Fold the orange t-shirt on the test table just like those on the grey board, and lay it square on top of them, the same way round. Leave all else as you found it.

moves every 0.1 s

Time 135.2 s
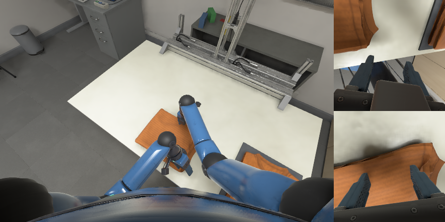C557 R532711355511599492577487438077e546644282 L523698290538587469568451445061e449652248 E500558

R510497491494498492491 L488509509501498501500
R511496490493498492500 L488509509501497501500
R511496490493497492500 L487509509500497500500
R510496491493497492500 L487509510500497500500
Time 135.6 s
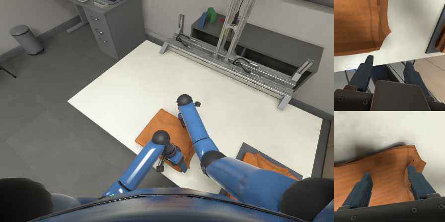C557 R537709351523596483577471443068e545643284 L518702295539588471570452448061e448652247 E500558

R510496491494498491496 L487509509
R509496492494498492500 L488508508501498501500
R509496492494498493500 L489507508501497501504
R508496493495498494500 L490506507
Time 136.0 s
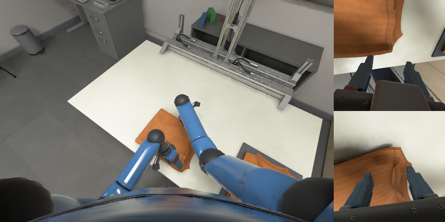C557 R541708347535590476574457449064e544642286 L513706299539588473572453450061e448652246 E500558

R506497495496499495500 L492506505500499500500
R504499497498499497500 L496503503
R501500499499499499503 L499501501500499501504
R500500499500500500500 L500500500500500501497
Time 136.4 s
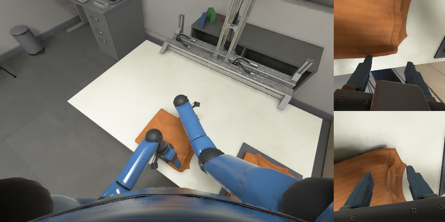C557 R542707346539588473574453451064e543641286 L511707300539588473573453451065e448652246 E500558

hold
hold
R500499500500500500495 L500499500500500500507
hold
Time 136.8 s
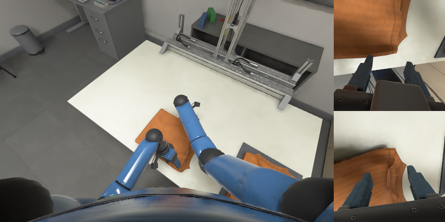C557 R542707346538588474573453451067e543642286 L511707300539588473573453451062e448652247 E500558

hold
R500500500500500500505 L500500500
hold
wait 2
B503504500
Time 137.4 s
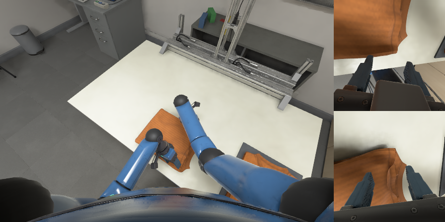C557 R542707346538588474573453451062e543642286 L511707300539588473573453451062e448652247 E500558

B509511500
B515519500
B520525500
L497501502500500499500 B525531500
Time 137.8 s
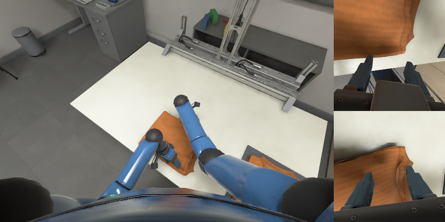C557 R542707346538589474574454450062e542642287 L510707300538588473573453450062e447652247 E500558

B530536500
B533541500
B534543500
B535544500
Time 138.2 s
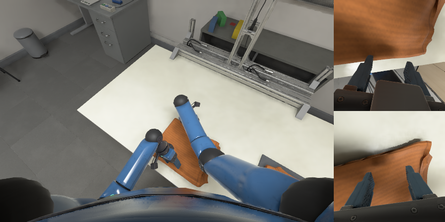C557 R542707346538589474573454451062e543642286 L511707300539588474573453450062e447652246 E500558

B535543500
B534542500
B531539500
B528535500
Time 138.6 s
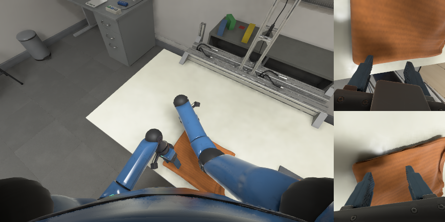C558 R543707346539588474573453451062e544642286 L511707299539588473573453450062e448652246 E500558

L501499499 B524529500
B519524500
B513517500
B507509500
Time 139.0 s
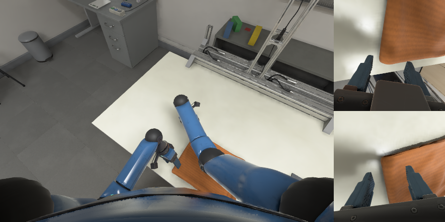C558 R543707345539588473573453451062e544641285 L511707299539588473573453450062e449652246 E500558

hold
hold
R502502497 L502502498
R501505497 L501505499500500500503
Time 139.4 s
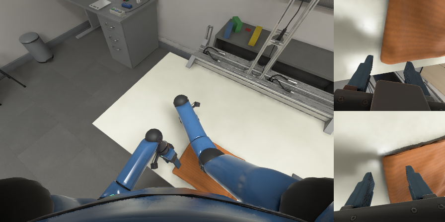C557 R542707346538589474573454451062e542642286 L511707300539588474573453450062e447652247 E500558

R500507498499500499500 L500507500499500499500
R500507497499500499503 L500508499
R501507496500500499500 L502508498
R503508495500500499497 L504508497500500499497
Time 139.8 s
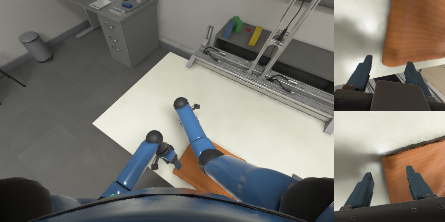C558 R543711344540588473573452451065e544642285 L512711299540588473573452451065e448652246 E500558

R504508494 L505508496
R504509494500500499500 L504509496500500499493
R504509495 L504509496
R504509495499500499500 L504509496
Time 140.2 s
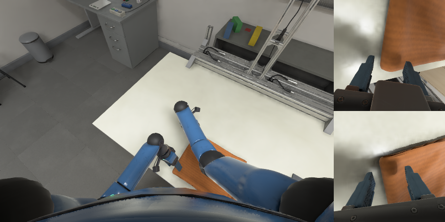C557 R544715342541587473572451451059e543643284 L514715298541587473572451451058e448652247 E500558

R505508495 L505508496499500500500
R507507495 L506507496
R508505495 L507504496
R507502495 L507501495
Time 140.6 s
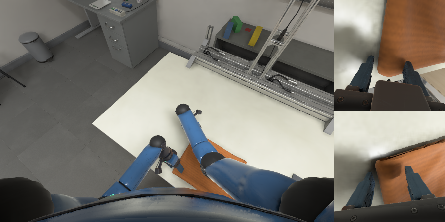C557 R547718339541587472572450452059e545643283 L516718296541587472572450451058e448652247 E500558

R507500496 L507500495
R506500496 L505500496
R503500497 L503500498
R501500499
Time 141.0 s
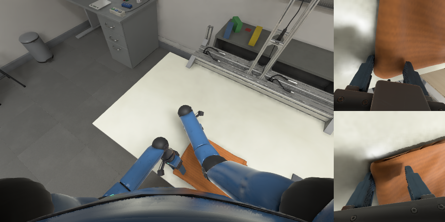C557 R550718338541587472572450451059e546645280 L519718294541587472572451451058e448652247 E500558

hold
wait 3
L499499500
hold
hold
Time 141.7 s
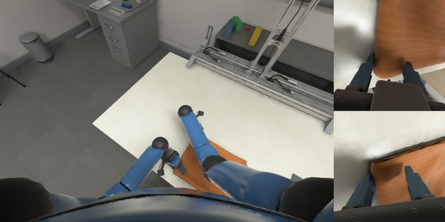C557 R550718338541587472572450451059e546645280 L518718294541587472572450451058e448652247 E500558

hold
R499502501502500503493 L500502500502499502494
R498503502504500506487 L499504501505499505488
R498504501505500507500 L498504501505500507500
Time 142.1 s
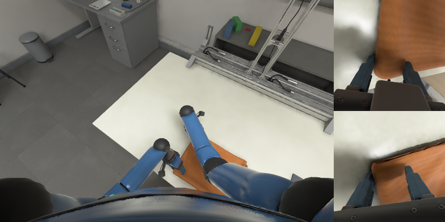C557 R549719339536590476575457450052e547645279 L518719294537590476575456450056e448652247 E500558

R499504500505500508482 L498504501505500508490
R499504501505500508500 L498503501505500508490
R498504501505500507494 L498503501505500507490
R498503502506500507500 L499503502505500507500
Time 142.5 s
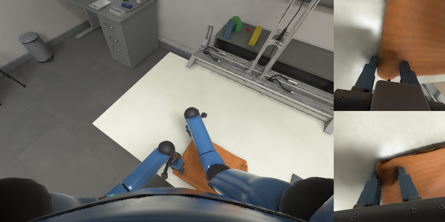C557 R548721339525595483579469447035e550647273 L517721295526595483579469447046e448652247 E500558

R498502501505500508497 L498503502505500507490
R498502501504500507500 L498502501505500507490
R498502501504500505500 L499502501504500506500
R499501501503500503500 L499501501502500503500
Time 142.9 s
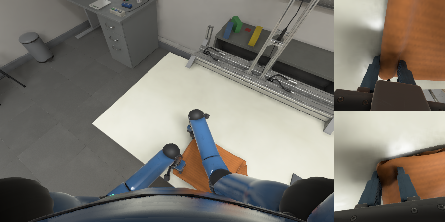C557 R548721340516598489581480445032e551649269 L517722296517598489581480445031e449652248 E500558

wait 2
L500501500
R500501500
hold
L500501500500500500505
hold
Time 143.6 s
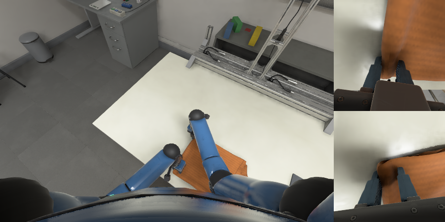C557 R548721340516598490581481445032e552649268 L517722296517598490581480445030e449652248 E500558

hold
hold
L500500500500500500496
L500500500
